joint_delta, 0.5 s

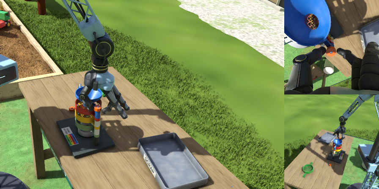R joints -30 31 13 119 -12 31 26, 486 361 979, 0 0 -100, 90 43 0, 33, tips 0 -30 175, 30 114 166, 0 27 177, -30 115 165. Torso joints 584. Base. Camera 1096 -392 1652, -41 75 -52, 83 54 12

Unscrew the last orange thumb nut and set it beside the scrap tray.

R485498481501516497553481t500512497i500508494m500485496r500507494 B500500500
